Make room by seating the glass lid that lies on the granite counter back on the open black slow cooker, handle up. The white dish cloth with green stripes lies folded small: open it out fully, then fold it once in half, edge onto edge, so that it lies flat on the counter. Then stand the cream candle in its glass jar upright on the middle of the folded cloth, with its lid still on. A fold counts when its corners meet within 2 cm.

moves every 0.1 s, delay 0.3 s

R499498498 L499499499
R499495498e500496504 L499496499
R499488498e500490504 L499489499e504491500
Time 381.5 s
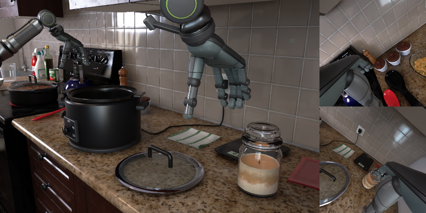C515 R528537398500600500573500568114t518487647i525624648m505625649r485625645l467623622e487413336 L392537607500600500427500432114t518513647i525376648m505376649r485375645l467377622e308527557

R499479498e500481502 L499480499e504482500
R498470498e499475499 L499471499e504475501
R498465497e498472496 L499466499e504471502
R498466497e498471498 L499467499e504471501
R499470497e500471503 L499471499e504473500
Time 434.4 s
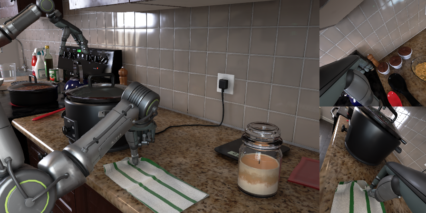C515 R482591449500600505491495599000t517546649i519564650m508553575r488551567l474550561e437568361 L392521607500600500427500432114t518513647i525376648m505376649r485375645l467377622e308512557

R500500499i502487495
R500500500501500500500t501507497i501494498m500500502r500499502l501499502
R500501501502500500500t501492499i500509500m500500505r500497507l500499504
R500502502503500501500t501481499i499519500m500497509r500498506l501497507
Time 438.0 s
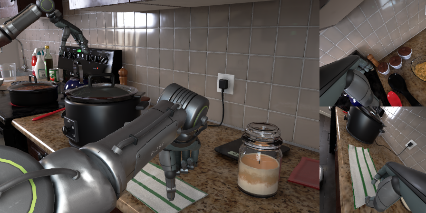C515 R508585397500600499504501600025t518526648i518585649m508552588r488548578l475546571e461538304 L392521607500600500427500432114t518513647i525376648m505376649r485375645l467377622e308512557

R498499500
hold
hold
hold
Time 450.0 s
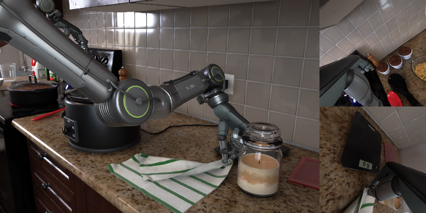C515 R552589442477586454596528503000t518548649i519564650m508553575r488551567l474549561e480536403 L392521607500600500427500432114t518513647i525376648m505376649r485375645l467377622e308511557

R500499499
Rt501514495
Rt500506497i501494498m500499503r500499502l501499502
Rt500490499i499510500m500499507r500496504l501499504
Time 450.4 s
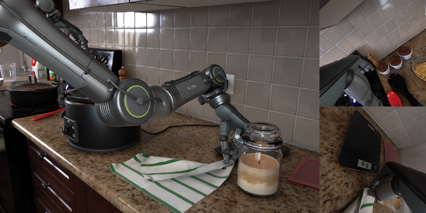C515 R553589441477586454596528503000t518548649i519564650m508553575r488551567l474549561e480536403 L392521607500600500427500432114t518513647i525376648m505376649r485375645l467377622e308511557

Rt500480499i498522500m500499512r500498510l500499506
Rt500479500i499522500r500499508l500499505
Rt500487500i499513499m500500506r500500506l500499502
Ri500503499l500500502
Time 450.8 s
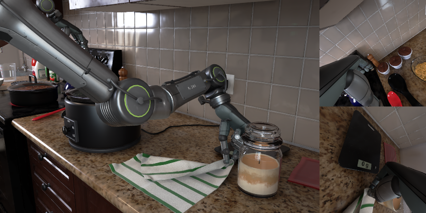C515 R553589441477586454596528503000t518546648i519565650m508552578r488549569l475548563e480536403 L392521607500600500427500432114t518513647i525376648m505376649r485375645l467377622e308511557

Rr500500502l500500502
hold
Rl501500502
hold
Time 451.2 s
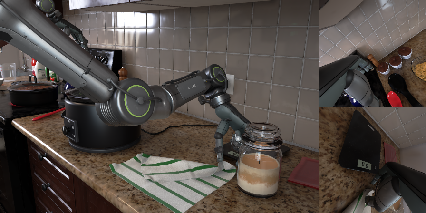C515 R553589441477586454596528503024t518527648i518585649m508552588r488548578l474547567e480536403 L392521607500600500427500432114t518513647i525376648m505376649r485375645l467377622e308511557

Rl501499501
hold
hold
R499497498
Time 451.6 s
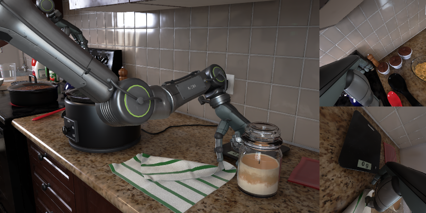C515 R553589441477586454596528503024t518527648i518585649m508552588r488548579l475547570e480536403 L392521607500600500427500432114t518513647i525376648m505376649r485375645l467377622e308511557

R495489498501498499500
R490480497502496499500
R479478496504492498500
R469480494506488497500
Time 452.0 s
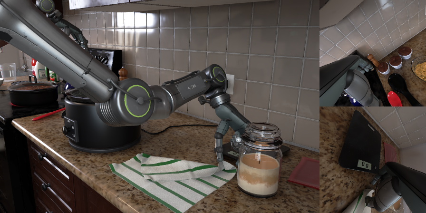C515 R553589441477586454596528503024t518527648i518585649m508552588r488548579l475547570e480536403 L392521607500600500427500432114t518513647i525376648m505376649r485375645l467377622e308511557

R460487493508484497500
R454492491510481497500
R451497490511480498500
R450499489512479498500
